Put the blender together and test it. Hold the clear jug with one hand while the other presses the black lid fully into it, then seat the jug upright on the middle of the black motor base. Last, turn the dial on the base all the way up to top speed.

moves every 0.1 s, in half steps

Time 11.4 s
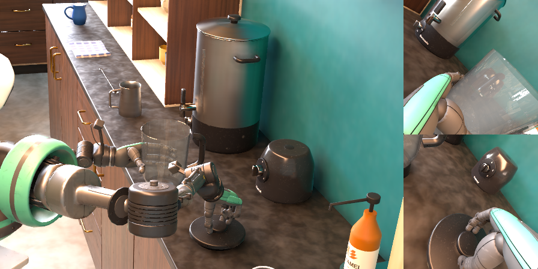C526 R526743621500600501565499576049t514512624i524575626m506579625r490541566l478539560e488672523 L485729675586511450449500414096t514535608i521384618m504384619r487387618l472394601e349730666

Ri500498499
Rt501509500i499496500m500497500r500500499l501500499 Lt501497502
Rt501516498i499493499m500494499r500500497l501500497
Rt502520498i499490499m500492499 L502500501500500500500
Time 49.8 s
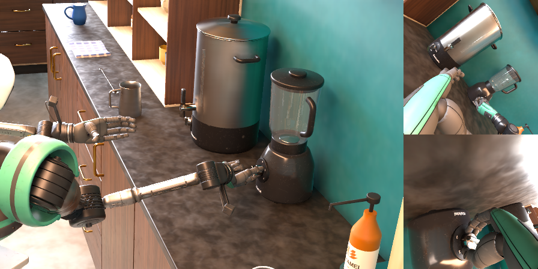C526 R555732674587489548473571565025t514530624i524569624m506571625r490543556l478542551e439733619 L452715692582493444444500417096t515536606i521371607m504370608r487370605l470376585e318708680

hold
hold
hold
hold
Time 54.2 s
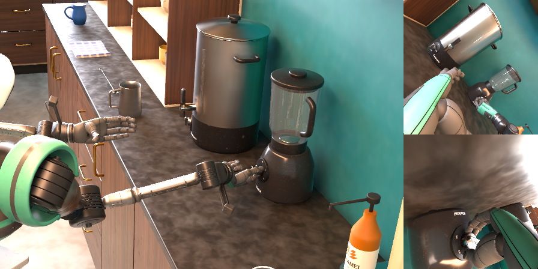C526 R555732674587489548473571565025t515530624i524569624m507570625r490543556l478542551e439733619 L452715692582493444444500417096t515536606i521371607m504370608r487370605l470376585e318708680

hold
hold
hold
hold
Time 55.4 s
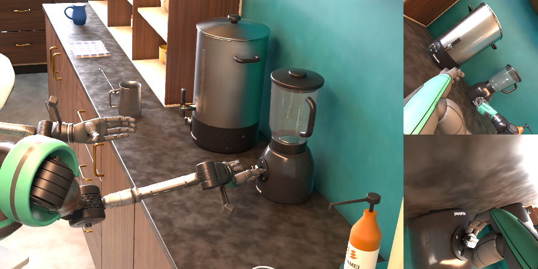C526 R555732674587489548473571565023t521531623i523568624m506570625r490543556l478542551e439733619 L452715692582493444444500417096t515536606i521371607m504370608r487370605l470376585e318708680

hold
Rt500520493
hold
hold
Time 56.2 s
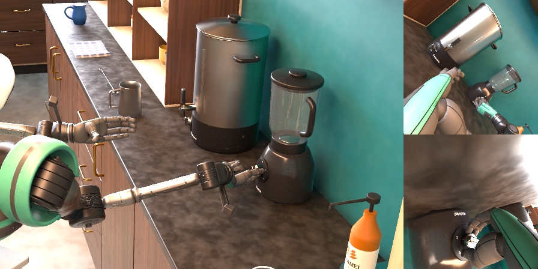C526 R555732674587489548473571566023t520531623i523568624m506570625r490543556l478542551e439733619 L452715692582493444444500417096t515536606i521371607m504370608r487370605l470376585e318708680

hold
Rt497520493m500486494
hold
hold
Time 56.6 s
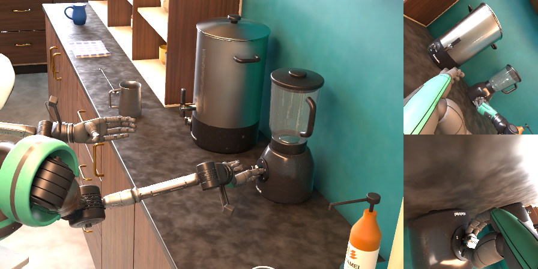C526 R555732674587489547473570566023t519531623i523568624m506570625r490543556l478542551e439733619 L452715692582493444444500417096t515536606i521371607m504370608r487370605l470376585e318708680

Rt496520493
hold
hold
Rt495520493i500491498
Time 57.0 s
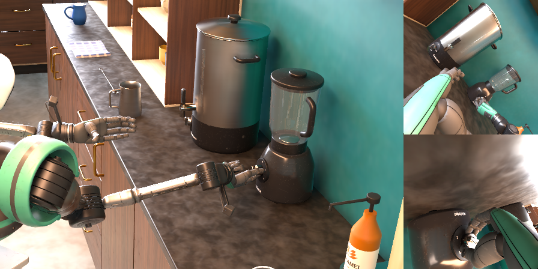C526 R555732674587489547473570566023t519531623i523568624m506570625r490543556l478542551e439733619 L452715692582493444444500417096t515536606i521371607m504370608r487370605l470376585e318708680

hold
hold
hold
Rt494520493
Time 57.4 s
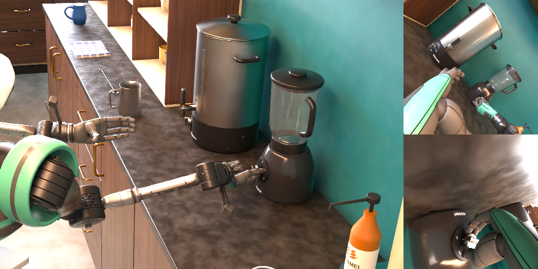C526 R555732674587489548473570566023t519531624i524568624m507570625r490543556l478542551e439733619 L452715692582493444444500417096t515536606i521371607m504370608r487370605l470376585e318708680

hold
hold
hold
Rt493520493i499492499
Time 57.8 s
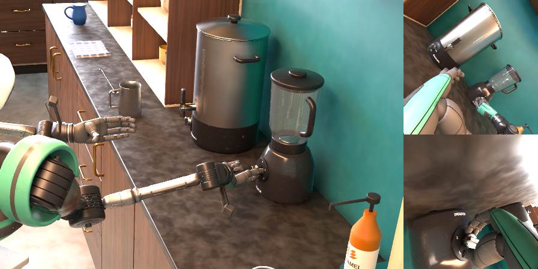C526 R555732674587489548473570566024t518531624i524568624m507570625r490543556l478542551e439733619 L452715692582493444444500417096t515536606i521371607m504370608r487370605l470376585e318708680

hold
hold
hold
hold
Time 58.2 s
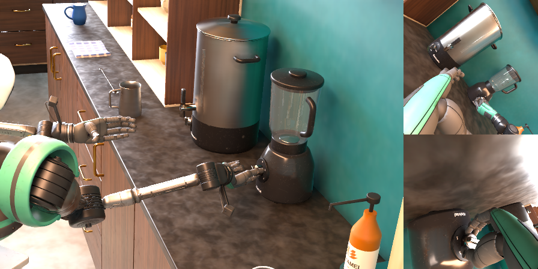C526 R555732674587489548473570566024t517530624i523568625m507570625r490543556l478542551e439733619 L452715692582493444444500417096t515536606i521371607m504370608r487370605l470376585e318708680

hold
hold
hold
Rt493521492i500493498
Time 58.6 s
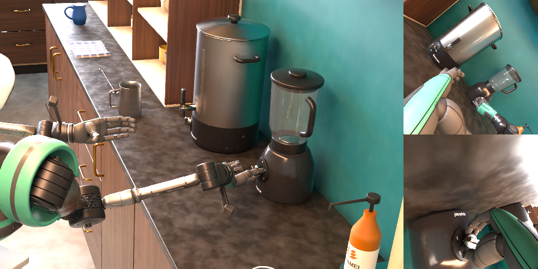C526 R555732674587490548473570566024t517530624i523568625m507570625r490543556l478542551e439733619 L452715692582493444444500417096t515536606i521371607m504370608r487370605l470376585e318708680

hold
hold
hold
hold
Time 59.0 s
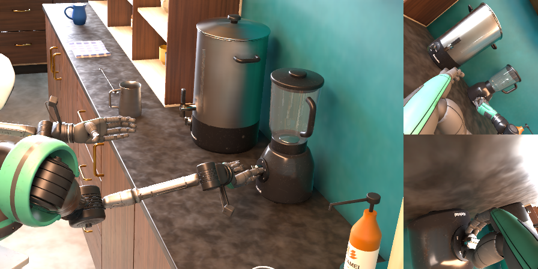C526 R555732674587489548473570566024t516530624i523568624m507571625r490543556l478542551e439733619 L452715692582493444444500417096t515536606i521371607m504370608r487370605l470376585e318708680

hold
hold
hold
hold
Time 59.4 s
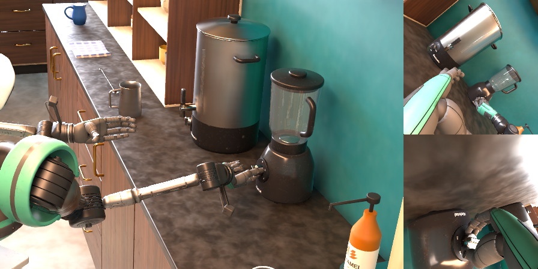C526 R555732674587489548473570566024t516530624i523568624m507571625r490543556l478542551e439733619 L452715692582493444444500417096t515536606i521371607m504370608r487370605l470376585e318708680

hold
hold
Rt493520492
hold
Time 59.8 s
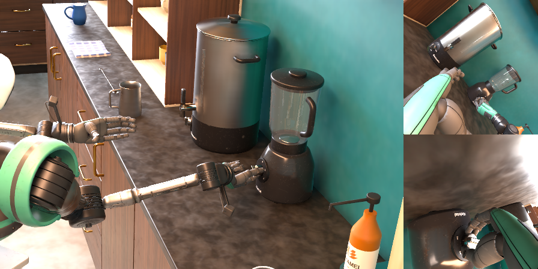C526 R555732674587489548473570566024t516530624i523568624m507571625r490543556l478542551e439733619 L452715692582493444444500417096t515536606i521371607m504370608r487370605l470376585e318708680

hold
hold
hold
hold
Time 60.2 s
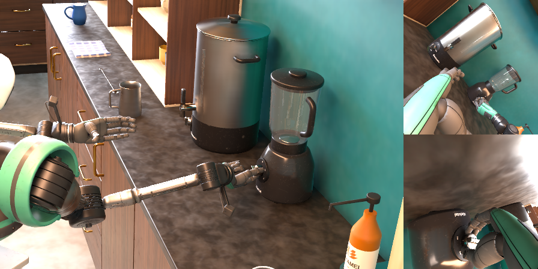C526 R555732674587490548472570566024t515530624i523568624m507571625r490543556l478542551e439733619 L452715692582493444444500417096t515536606i521371607m504370608r487370605l470376585e318708680

hold
hold
hold
hold
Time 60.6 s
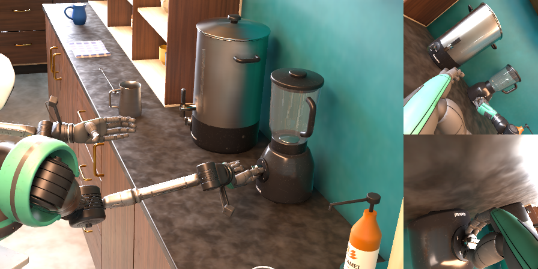C526 R555732674587490548472570566024t515530624i523568624m507571625r490543556l478542551e439733619 L452715692582493444444500417096t515536606i521371607m504370608r487370605l470376585e318708680

hold
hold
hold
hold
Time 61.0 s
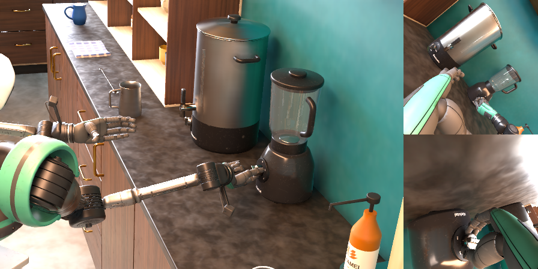C526 R555732674587490548472570566024t515530624i523568624m507571625r490543556l478542551e439733619 L452715692582493444444500417096t515536606i521371607m504370608r487370605l470376585e318708680

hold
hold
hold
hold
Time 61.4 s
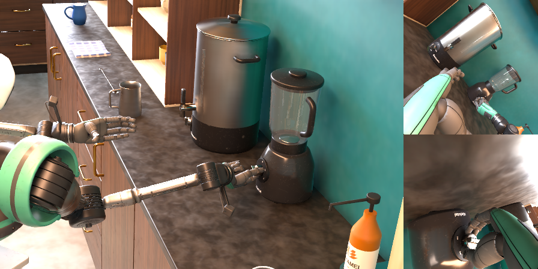C526 R555732674587490548472570566024t515530624i523568624m507571625r490543556l478542551e439733619 L452715692582493444444500417096t515536606i521371607m504370608r487370605l470376585e318708680

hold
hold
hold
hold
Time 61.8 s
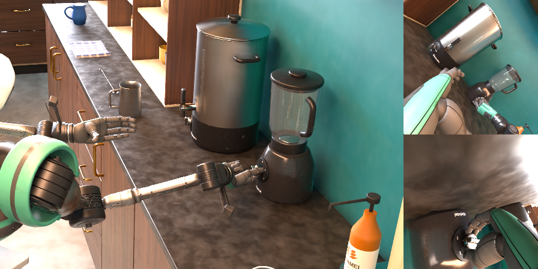C526 R555732674587490548472570566024t515530624i523568624m507571625r490543556l478542551e439733619 L452715692582493444444500417096t515536606i521371607m504370608r487370605l470376585e318708680

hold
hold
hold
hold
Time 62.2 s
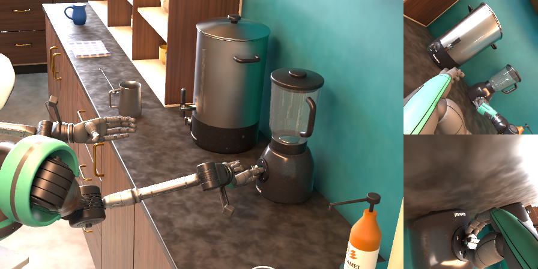C526 R555732674587490548472570566024t515530624i523568624m507571625r490543556l478542551e439733619 L452715692582493444444500417096t515536606i521371607m504370608r487370605l470376585e318708680

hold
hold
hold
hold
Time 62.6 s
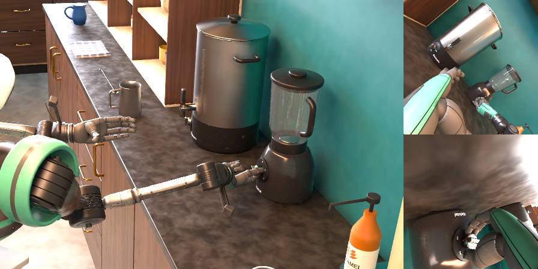C526 R555732674587490548472570566024t515530624i523568624m507571625r490543556l478542551e439733619 L452715692582493444444500417096t515536606i521371607m504370608r487370605l470376585e318708680

Rt492520492i500494499
hold
hold
hold
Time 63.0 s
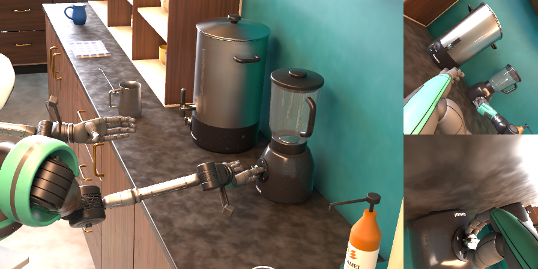C526 R555732674587490548472570566024t514530624i523568624m507571625r490543556l478542551e439733618 L452715692582493444444500417096t515536606i521371607m504370608r487370605l470376585e318708680

hold
hold
Rt495520493m499485494
hold
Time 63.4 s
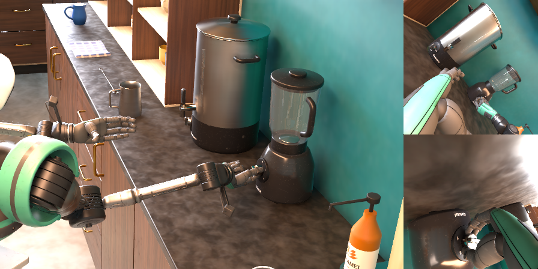C526 R555732674587490548472570566024t514530624i523568624m507571625r490543556l478542551e439733618 L452715692582493444444500417096t515536606i521371607m504370608r487370605l470376585e318708680

hold
hold
hold
hold
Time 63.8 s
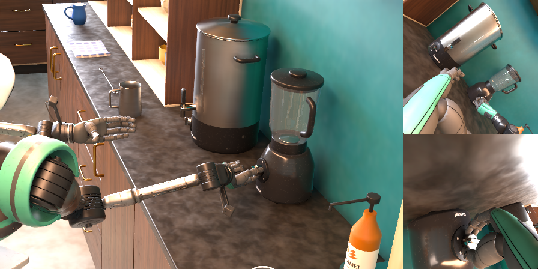C526 R555732674587490548472570566024t514530624i523568624m507571625r490543556l478542551e439733618 L452715692582493444444500417096t515536606i521371607m504370608r487370605l470376585e318708680

hold
hold
hold
hold
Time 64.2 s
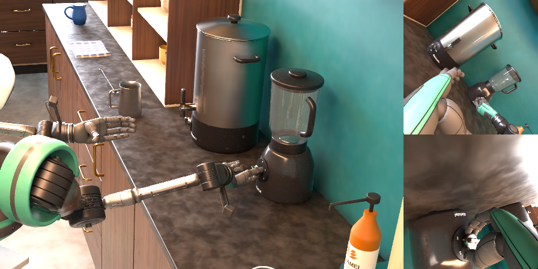C526 R555732674587490548472570566024t514530624i523567624m507571625r490543556l478542551e439733618 L452715692582493444444500417096t515536606i521371607m504370608r487370605l470376585e318708680

Rt496521493
hold
hold
hold
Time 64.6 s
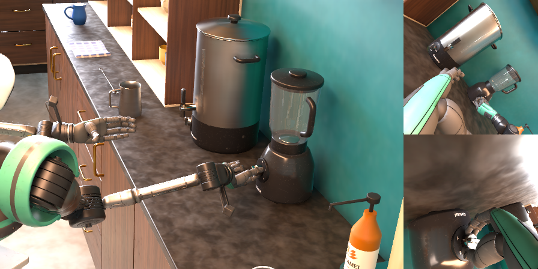C526 R555732674587490548472570566024t514530624i523568624m507571625r490543556l478542551e439733618 L452715692582493444444500417096t515536606i521371607m504370608r487370605l470376585e318708680

hold
hold
hold
hold
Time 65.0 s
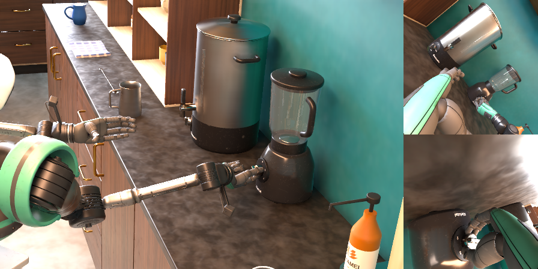C526 R555732674587490548473570566024t514530624i523568624m507571625r490543556l478542551e439733618 L452715692582493444444500417096t515536606i521371607m504370608r487370605l470376585e318708680

hold
Rt497521492
hold
hold
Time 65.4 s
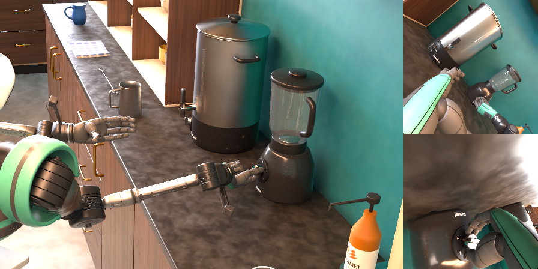C526 R555732674587490548473570566024t514530624i523568624m507571625r490543556l478542551e439733618 L452715692582493444444500417096t515536606i521371607m504370608r487370605l470376585e318708680

hold
hold
hold
hold
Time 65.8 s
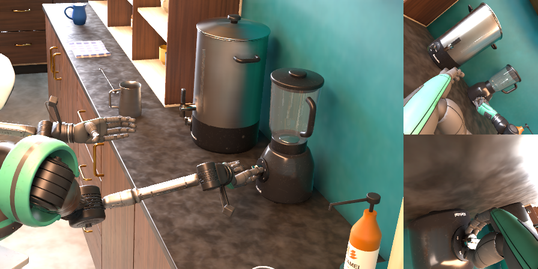C526 R555732674587490548473570566024t514530624i523568624m507571625r490543556l478542551e439733618 L452715692582493444444500417096t515536606i521371607m504370608r487370605l470376585e318708680

hold
hold
hold
Rt498521492m499484493
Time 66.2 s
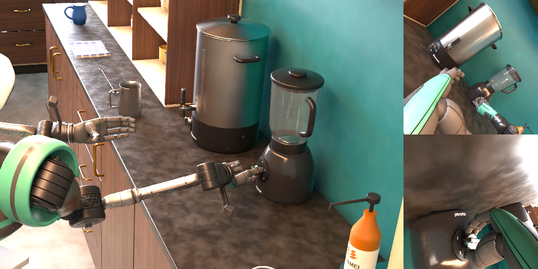C526 R555732674587490548473570566024t514530624i523568624m507571625r490543556l478542551e439733619 L452715692582493444444500417096t515536606i521371607m504370608r487370605l470376585e318708680

hold
hold
hold
hold
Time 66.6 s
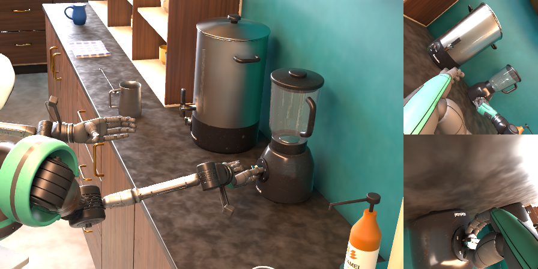C526 R555732674587490548473570566024t515530624i523568624m507571625r490543556l478542551e439733619 L452715692582493444444500417096t515536606i521371607m504370608r487370605l470376585e318708680

hold
hold
hold
hold
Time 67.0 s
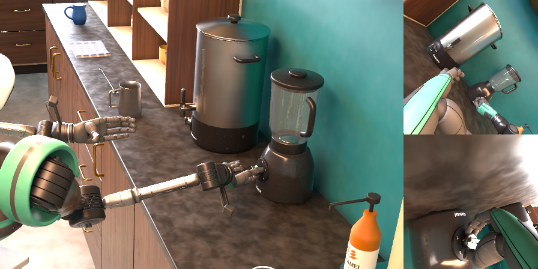C526 R555732674587490548473570566024t515530624i523568624m507571625r490543556l478542551e439733619 L452715692582493444444500417096t515536606i521371607m504370608r487370605l470376585e318708680

hold
hold
hold
hold
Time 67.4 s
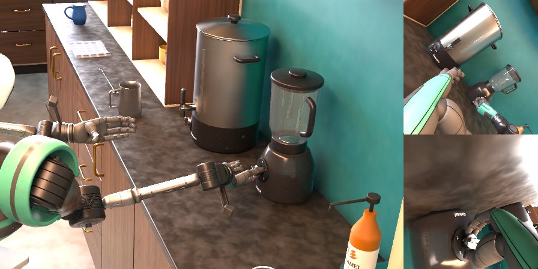C526 R555732674587490548473570566024t515530624i523568624m507571625r490543556l478542551e439733619 L452715692582493444444500417096t515536606i521371607m504370608r487370605l470376585e318708680

hold
hold
hold
hold
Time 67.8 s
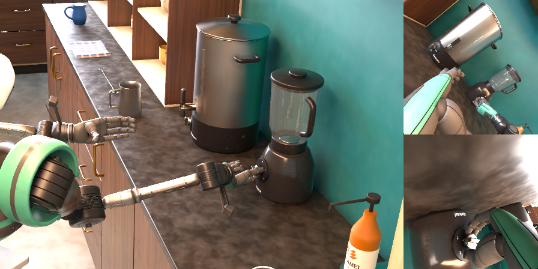C526 R555732674587490548473570566024t515530624i523568624m507571625r490543556l478542551e439733619 L452715692582493444444500417096t515536606i521371607m504370608r487370605l470376585e318708680

hold
hold
hold
Rt499521493i500495499
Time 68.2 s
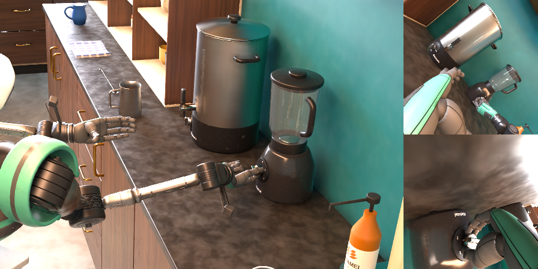C526 R555732674587490548473570566024t515530624i523568624m507571625r490543556l478542551e439733619 L452715692582493444444500417096t515536606i521371607m504370608r487370605l470376585e318708680

hold
hold
hold
hold
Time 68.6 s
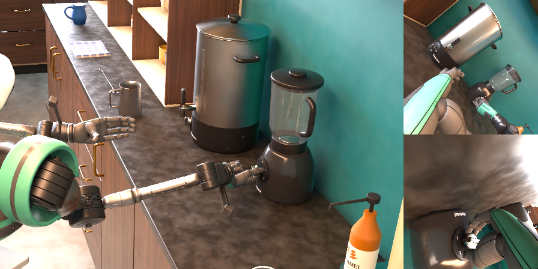C526 R555732674587489548473570566024t515530624i524568624m507571625r490543556l478542551e439733619 L452715692582493444444500417096t515536606i521371607m504370608r487370605l470376585e318708680

hold
hold
hold
hold
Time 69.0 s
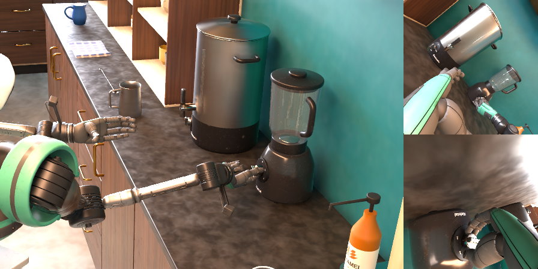C526 R555732674587489547473570566024t515530624i524568624m507571625r490543556l478542551e439733619 L452715692582493444444500417096t515536606i521371607m504370608r487370605l470376585e318708680

hold
hold
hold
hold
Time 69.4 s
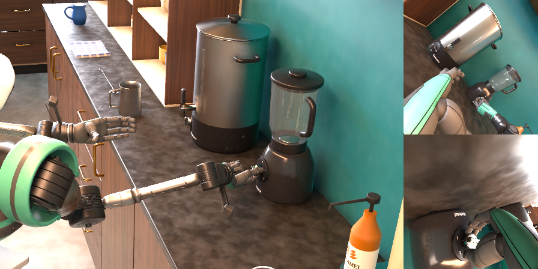C526 R555732674587489547473570566024t515530624i524568624m507571625r490543556l478542551e439733619 L452715692582493444444500417096t515536606i521371607m504370608r487370605l470376585e318708680

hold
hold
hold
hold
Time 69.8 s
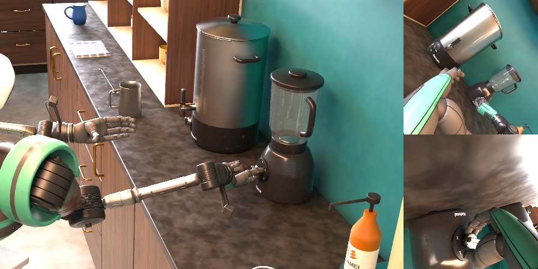C526 R555732674587489547473570566024t515530624i524568624m507571625r490543556l478542551e439733619 L452715692582493444444500417096t515536606i521371607m504370608r487370605l470376585e318708680

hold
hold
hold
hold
